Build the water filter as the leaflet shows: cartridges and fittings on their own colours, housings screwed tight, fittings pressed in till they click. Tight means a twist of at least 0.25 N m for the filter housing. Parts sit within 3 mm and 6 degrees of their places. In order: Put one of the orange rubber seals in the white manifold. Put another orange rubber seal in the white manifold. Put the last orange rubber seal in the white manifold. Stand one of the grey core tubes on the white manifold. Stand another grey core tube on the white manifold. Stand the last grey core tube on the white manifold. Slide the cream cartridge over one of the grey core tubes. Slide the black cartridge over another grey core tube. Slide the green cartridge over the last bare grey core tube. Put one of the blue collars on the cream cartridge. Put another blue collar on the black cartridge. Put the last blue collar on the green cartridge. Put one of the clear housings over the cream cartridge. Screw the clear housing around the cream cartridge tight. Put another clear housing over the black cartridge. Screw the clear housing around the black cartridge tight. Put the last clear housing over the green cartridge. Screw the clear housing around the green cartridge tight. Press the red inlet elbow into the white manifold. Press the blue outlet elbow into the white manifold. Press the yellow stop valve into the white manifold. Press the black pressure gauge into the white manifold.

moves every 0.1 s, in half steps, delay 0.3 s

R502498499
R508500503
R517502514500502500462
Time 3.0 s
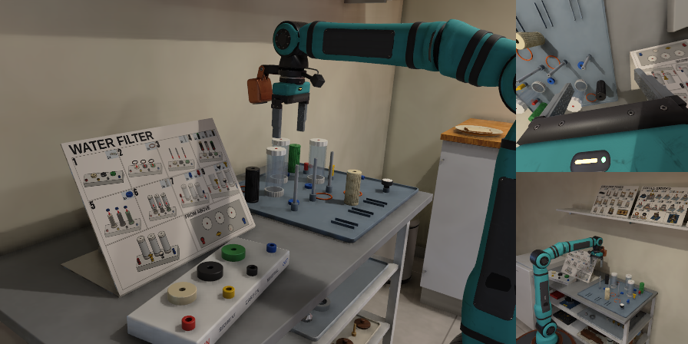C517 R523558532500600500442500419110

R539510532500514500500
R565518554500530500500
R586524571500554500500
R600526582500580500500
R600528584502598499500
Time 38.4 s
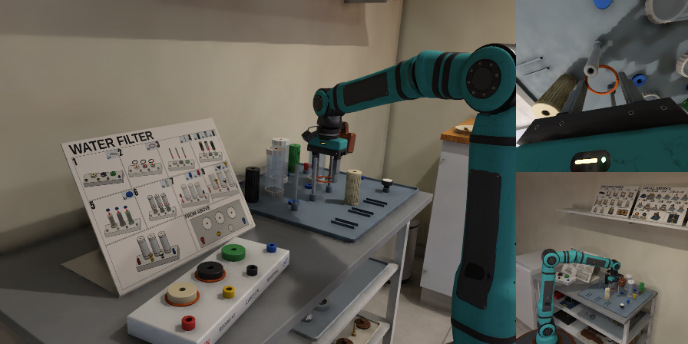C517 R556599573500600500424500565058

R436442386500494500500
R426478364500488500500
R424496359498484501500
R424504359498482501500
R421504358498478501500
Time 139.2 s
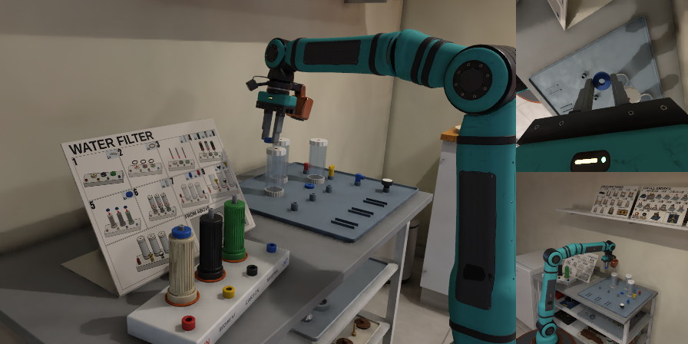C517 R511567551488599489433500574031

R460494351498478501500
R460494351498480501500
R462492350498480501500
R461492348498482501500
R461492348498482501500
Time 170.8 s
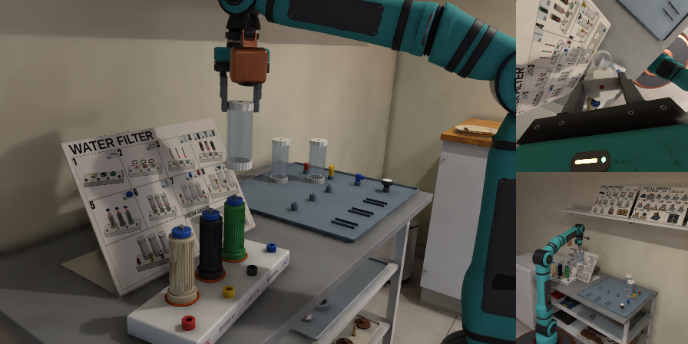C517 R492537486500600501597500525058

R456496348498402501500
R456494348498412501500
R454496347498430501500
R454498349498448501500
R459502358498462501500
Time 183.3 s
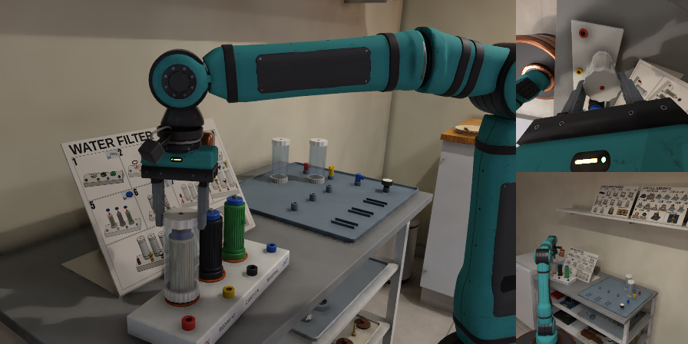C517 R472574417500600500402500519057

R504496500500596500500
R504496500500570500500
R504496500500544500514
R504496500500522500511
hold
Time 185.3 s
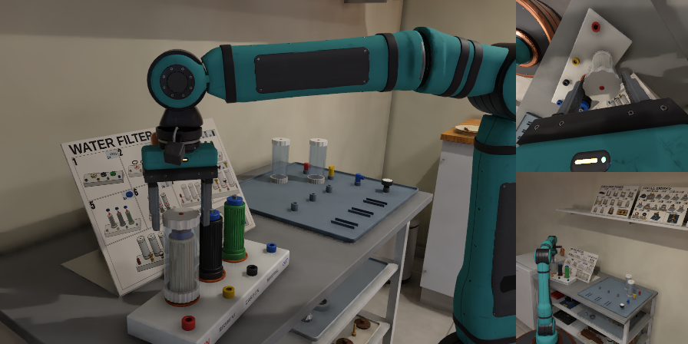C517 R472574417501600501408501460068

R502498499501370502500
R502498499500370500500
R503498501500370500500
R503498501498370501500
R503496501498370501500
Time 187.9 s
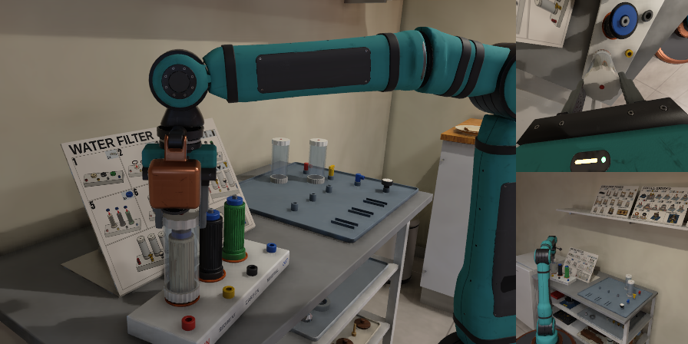C517 R472574417500600500600500502058

R504498500500626500500
R504498500500626500500
R504498500500626500500
R504498500500624500500
R504498500500626500500
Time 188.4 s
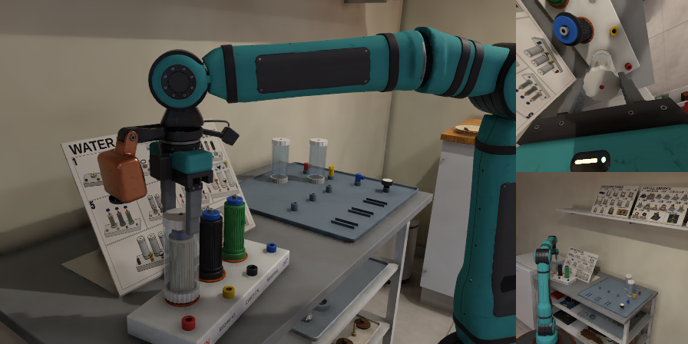C517 R471574417500600500559500419058

R504498500500626500500
R504498500500626500500
R506498499500624500500
R506498499500626500500
R506498499500626500500
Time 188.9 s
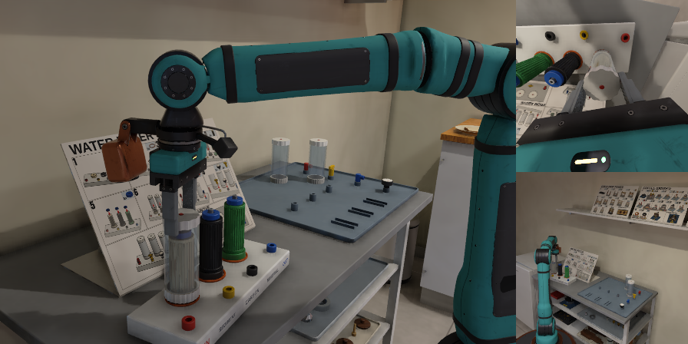C517 R471574417500600500464500407058

R504498498500626500500
R504498498500624500500
R504498498500626500500
R504498498500626500500
R504498498500626500500
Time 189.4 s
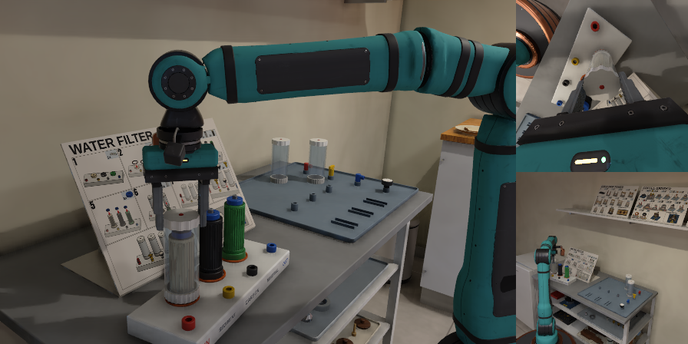C517 R472574417500600501402500480058

R504498498500622500500
R504498498500612500500
R504498498500596500500
R504498498500568500500
R502498499500544500515
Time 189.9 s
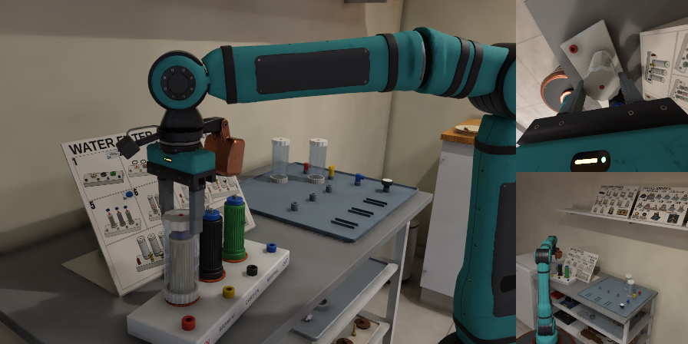C517 R472574417501600500429500571058

R502498499500520500510
hold
hold
R504496500498496501500
R504496500498474501500
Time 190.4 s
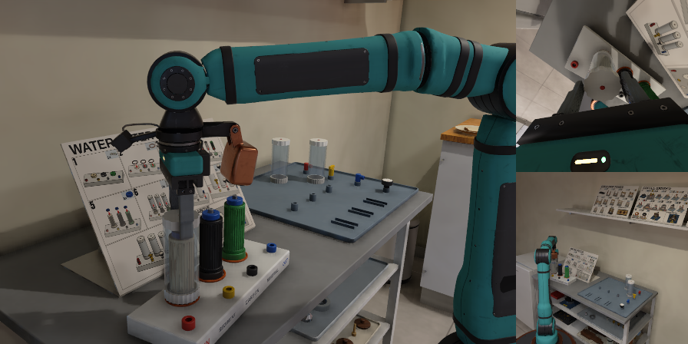C517 R472574417501600500465500594068

R503496501500448500500
R503498501501416502500
R503498501501396502500
R504496500500382500500
R503496501500380500500
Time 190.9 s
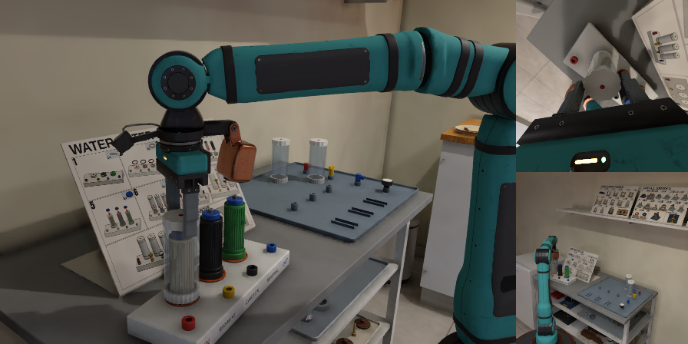C517 R472574417501600500447501585068

R502498499500380500500
R503498501500380500500
R503498501500380500500
R503498501500380500500
R503496501498380501500
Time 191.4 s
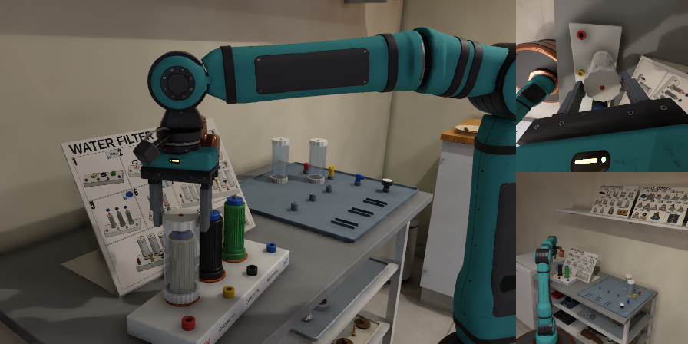C517 R472574417501600500400501509068

R503496501499378503500
R503496501499378503500
R502498499500380500500
R502498499500380500500
R503498501500380500500
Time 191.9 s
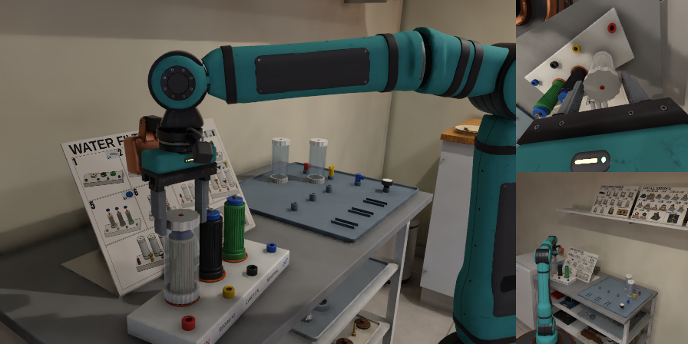C517 R472574417500600500436500423068

R504496500498380501500
R504496500498380501500
R503498501498380501500
R503498501500380500500
R503498501500380500500
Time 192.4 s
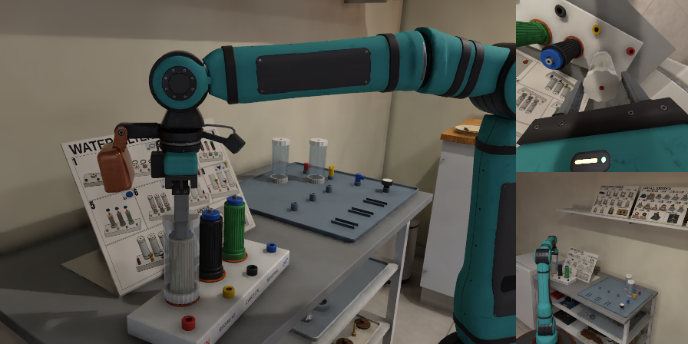C517 R472574417500600500526500403068

R502498499500380500500
R503498501500380500500
R503496501500382500500
R503496501500400500500
R502496499500424500500
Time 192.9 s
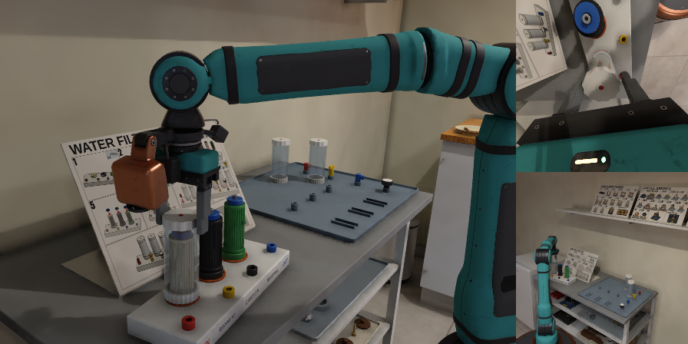C517 R472574417500600500594500465068

R502498499500458500500
R503498501499482498500
R503498501
R503498501500500500500
hold
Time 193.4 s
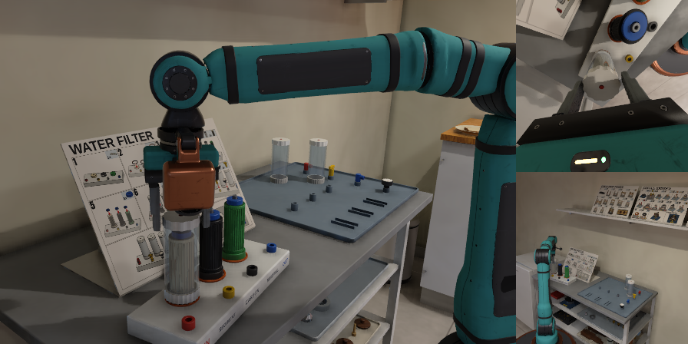C517 R472574417500600500596500528068

hold
R503496501500500500482
hold
hold
hold
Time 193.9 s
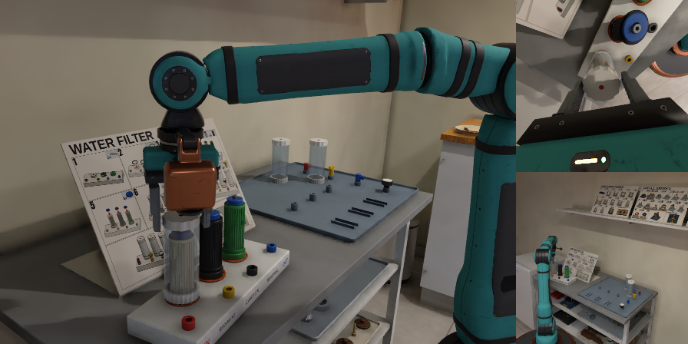C517 R472574417500600500596500528064

R503496501500504500500
R503496501500526500500
R503496501500554500500
R503496501500586500500
R503498501500606500500
R503498501500618500500
R503498501500622500500
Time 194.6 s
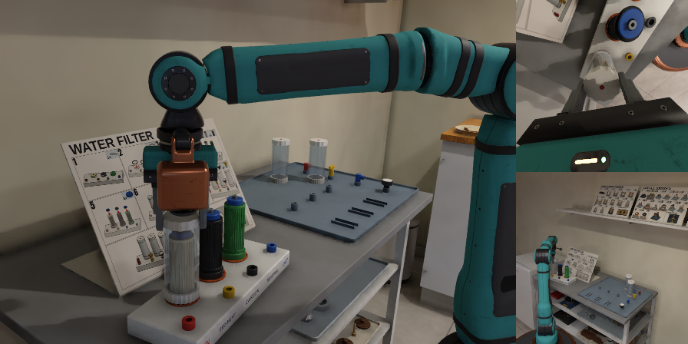C517 R472574417500600500599500514057

R504498500500622500500
R504498500500622500500
R504498500500622500500
R504498500500622500500
R504498500500622500500
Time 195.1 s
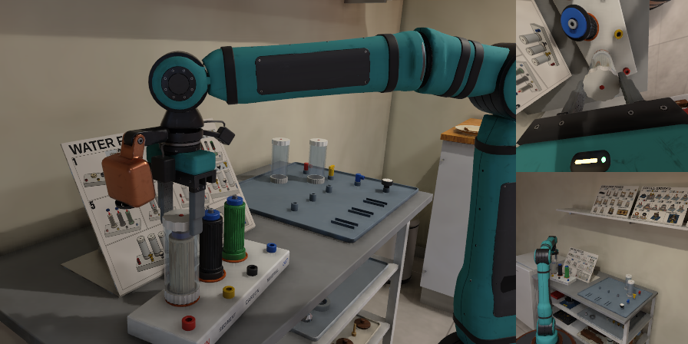C517 R472575417500600500572500431057

R504498500500622500500
R504498500500622500500
R504498500500622500500
R504498500500622500500
R504498500500622500500
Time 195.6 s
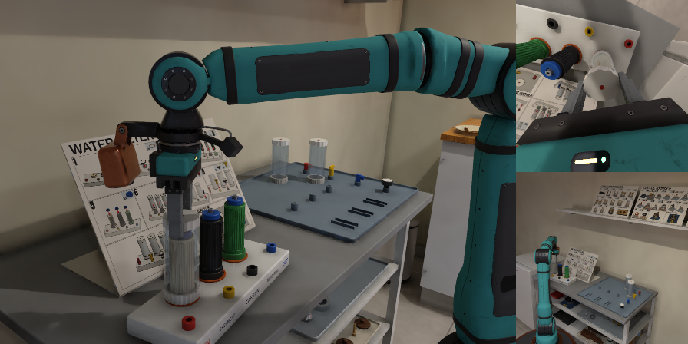C517 R471575417500600500493500400057

R504498500500622500500
R504498498500622500500
R504498498500622500500
R504498498500620500500
R504498498500610500500
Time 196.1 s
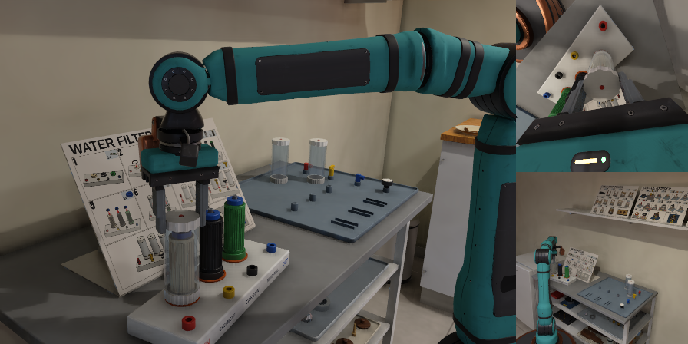C517 R472575417500600500409500458057

R504496498500594500500
R504496498500572500500
R504496498500552500500
R504496498500534500500
R504496498500524500500
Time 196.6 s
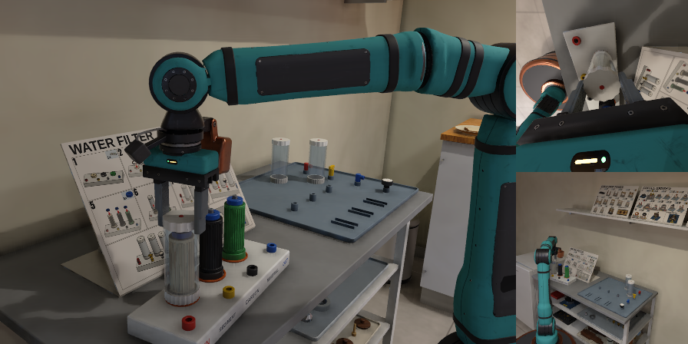C517 R472575417500600500411500545057

hold
hold
hold
R504496500500506500514
R504496500500506500511
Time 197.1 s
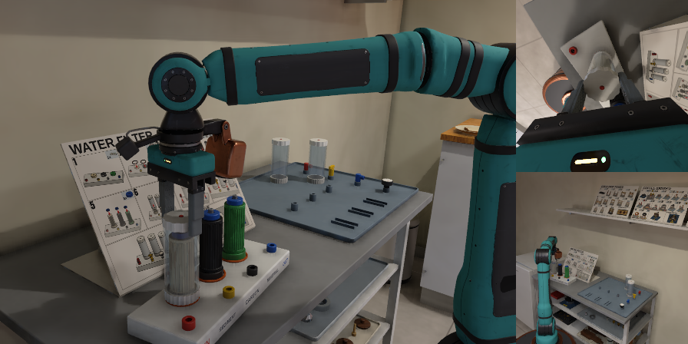C517 R472575417500600500426500567058

hold
hold
R500496500
R502484499
R503466503
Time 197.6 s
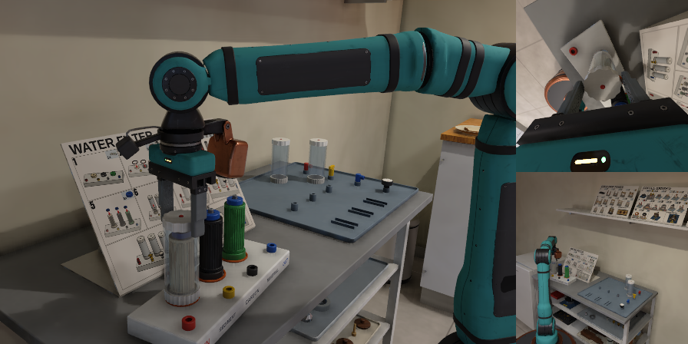C517 R472575417500600500427500569068

R508442512
R512428530500498500507
R521436570500496500500
R533456608500490500500
R541476640500482500500
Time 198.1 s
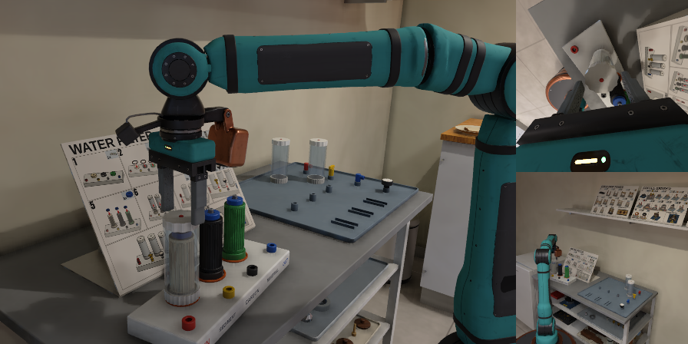C517 R472568418500600500428500569068

R545490649500472500500
R546498653500460500500
R547502654502450499500
R547500654503438501500
R545500655503432501500
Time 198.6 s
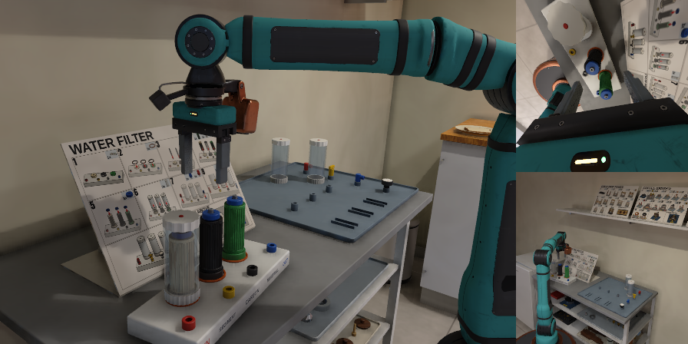C517 R479561444500600499419501559075

R545502655503424501500
R546502657502420499500
R545502655502414499500
R545500655503410501500
R545502655503406501500
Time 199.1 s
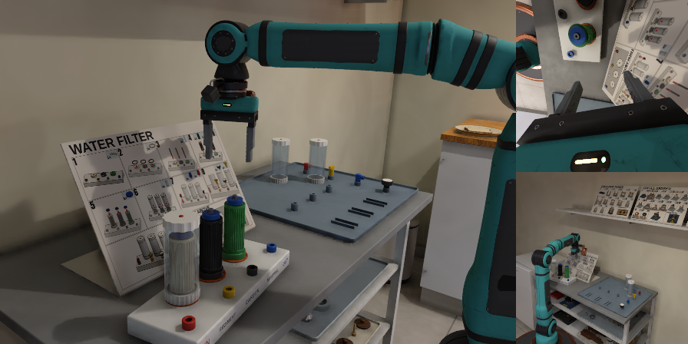C517 R488561480500600499401500511075

R547502654503406501500
R545502655503406501500
R545502655503406501500
R545500655502406499500
R545502655502408499500
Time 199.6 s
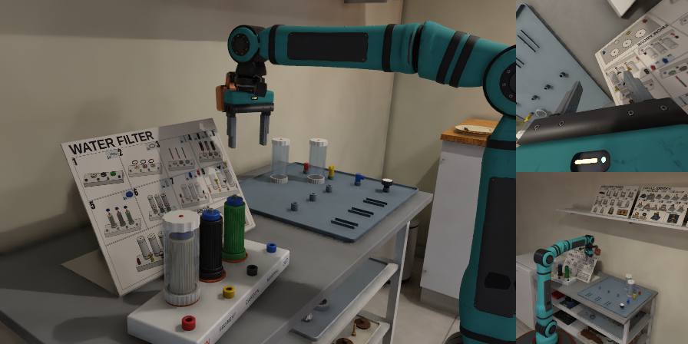C517 R498562515500600499418499443075

R545502655502414499500
R545502655503420501500
R545502653503426501500
R545502653502432499500
R543502654502440499500
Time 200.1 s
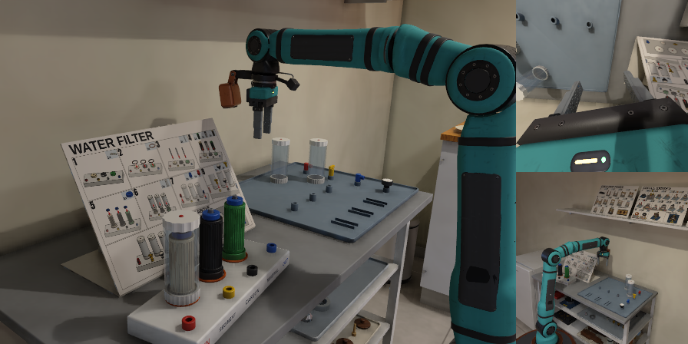C517 R507562550500600499475499403075

R543502654502450499500
R545506653502460499500
R544514647502472499500
R538532630502484499500
R530550603502492499500
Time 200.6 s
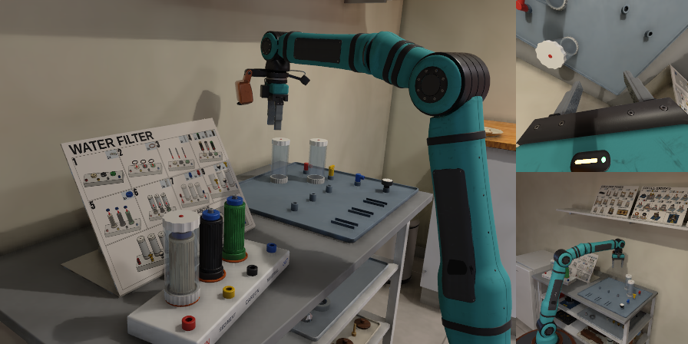C517 R517563586499600499523500403075

R517554560
R508546527
R502524504
R501510497
hold
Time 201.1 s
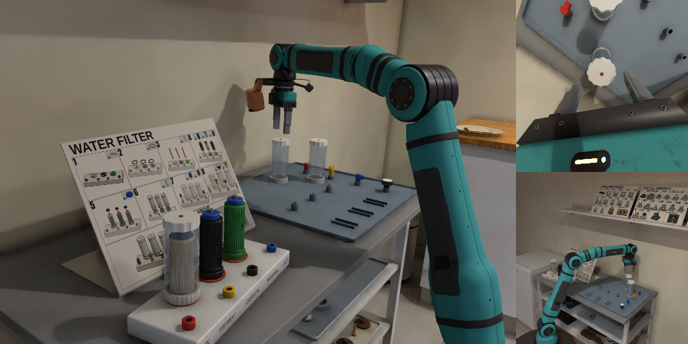C517 R524572610499600500533500406075

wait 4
R498496496
R497496495
hold
hold
hold
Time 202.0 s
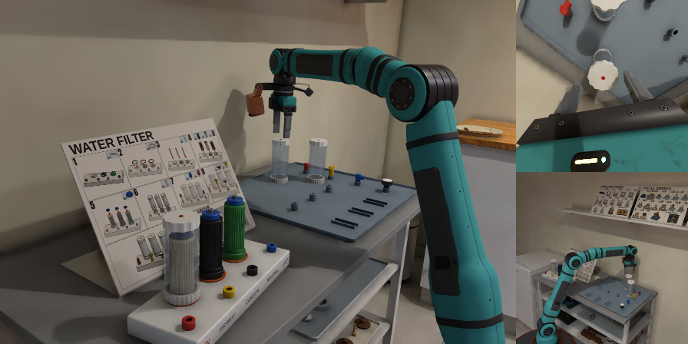C517 R524575611500600500533500406075

R501504497
R500514496
R502530495
R502538495
R503536497
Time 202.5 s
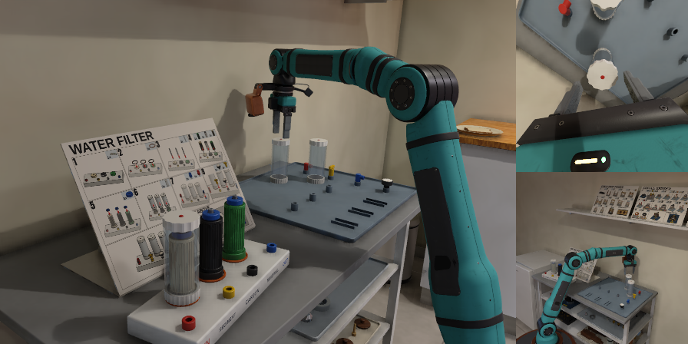C517 R523575610500600500533500406075

R501524497
hold
hold
hold
R501498497500500500476
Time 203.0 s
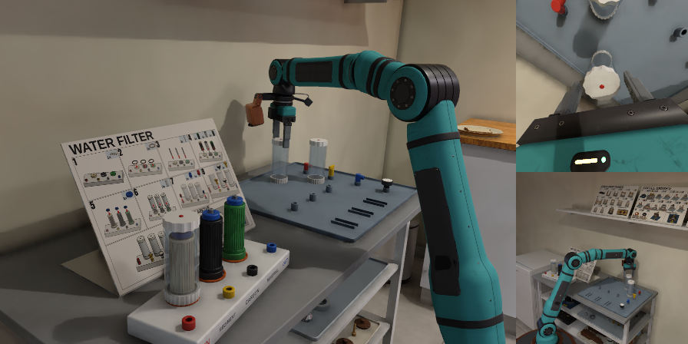C517 R524583610500600500533500406075

hold
hold
hold
R499492498
R499484498
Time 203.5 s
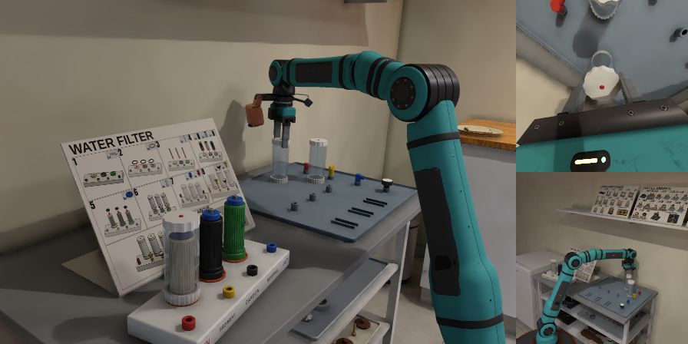C517 R524583610500600500533500406057

R501468497
R500452496
R500446496
R501454497
R501472497
hold
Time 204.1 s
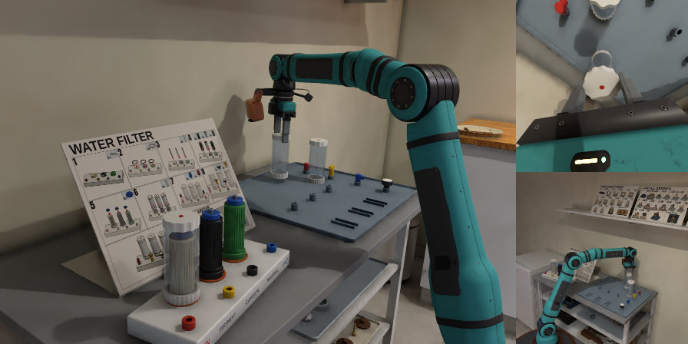C517 R524578610500600500533500406057

hold
R501496497
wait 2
R501480497
R499462498
R499428498
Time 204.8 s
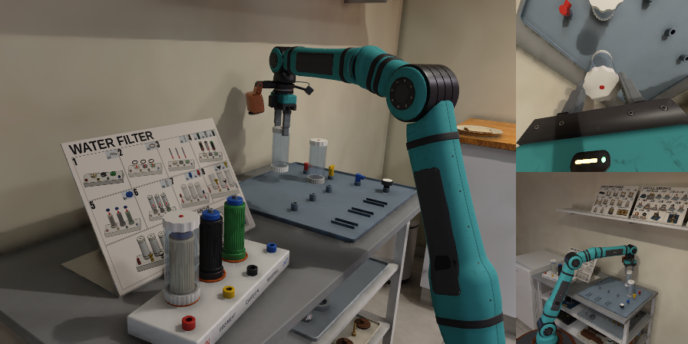C517 R524573610500600500533500406057

R498402492
R494384468
R486384436500498500500
R474410395500490500500
R467442367500480500500
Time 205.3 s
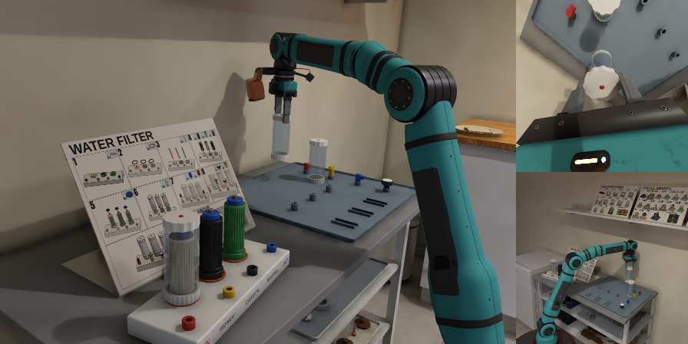C517 R523560610500600500533500406057

R463472349500466500500
R463482345500454500500
R463488345498442501500
R462488346498434501500
R462488346498424501500
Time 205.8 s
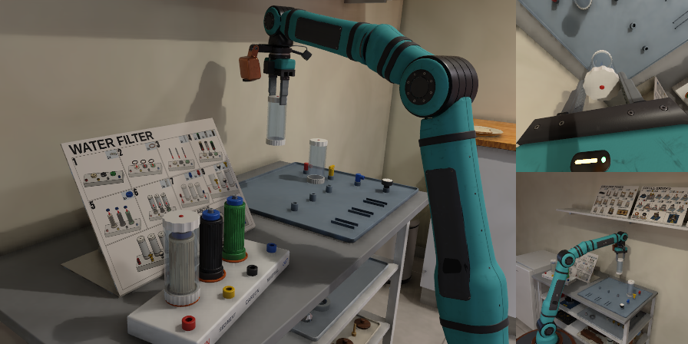C517 R517545584500600501547501412057

R462486346500418500500
R462486346498412501500
R462488346498406501500
R462488346498402501500
R462488346498400501500
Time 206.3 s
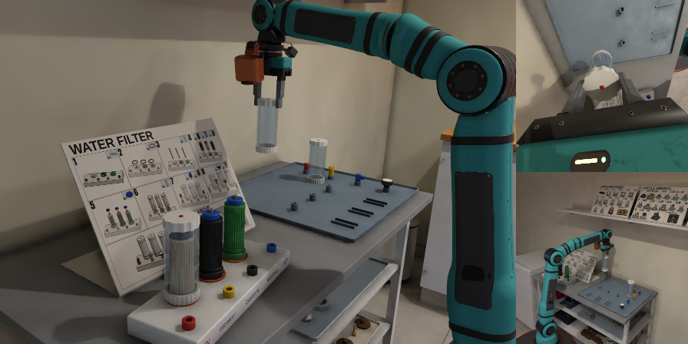C517 R509543549500600501587500451057

R463488345498402501500
R462490346497402499500
R462488348500404500500
R462488348498406501500
R462488348498412501500
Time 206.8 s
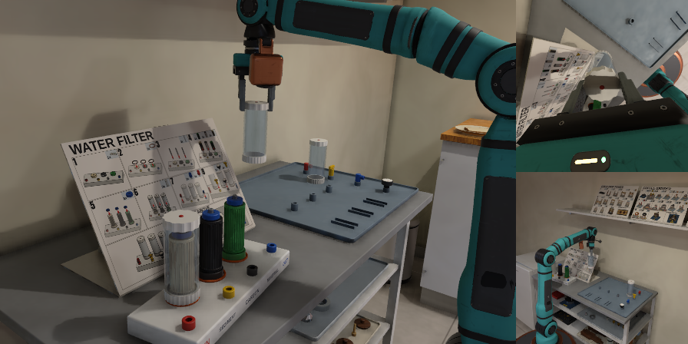C517 R500541514500600500597500525057

R462488346498418501500
R462488346497430499500
R462488346497442499500
R462488348498456501500
R462490348498464501500
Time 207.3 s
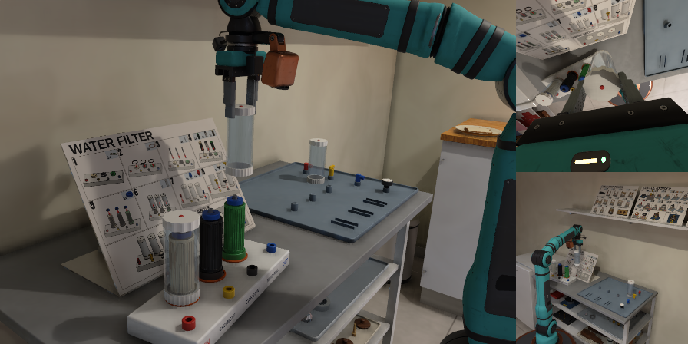C517 R492539479500600500558500581057

R466494359498468501500
R469502376498472501500
R477512412498480501500
R487516444
R495512476
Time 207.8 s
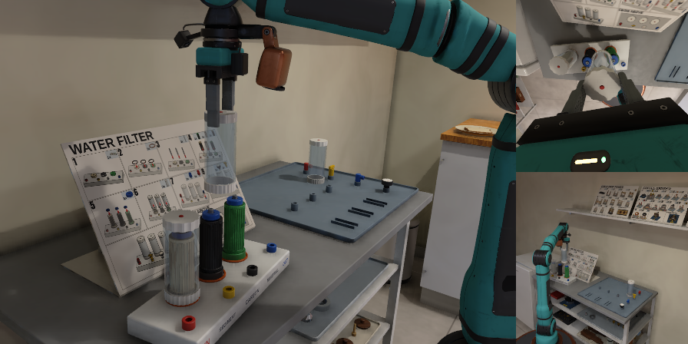C517 R484537446501600501529499596057

hold
hold
hold
R503496501
hold
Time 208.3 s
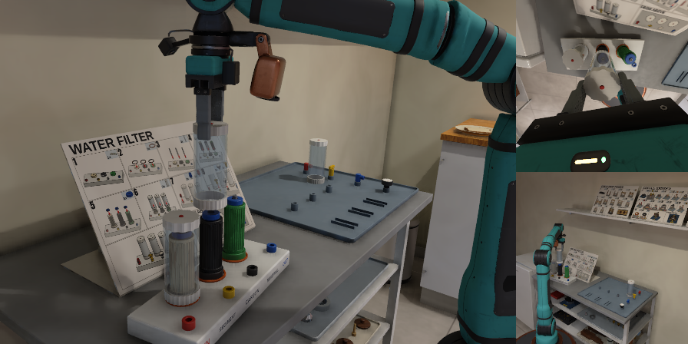C517 R481540436500600500522500597057

R503496503
R506496504
R506496504
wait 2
R503504501
R501512502
R501518502
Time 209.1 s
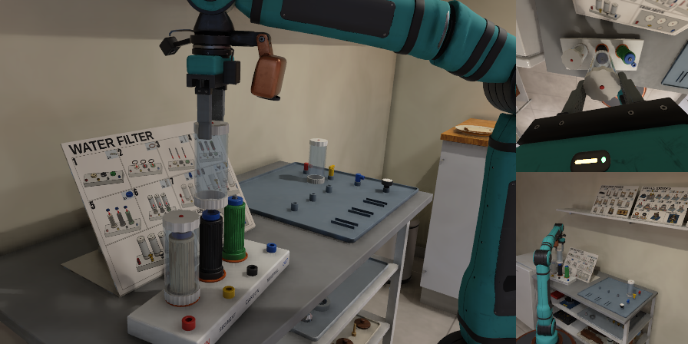C517 R482540436500600500523500597057

R503522501
R504534500
R504548500
R503566501
R503580501
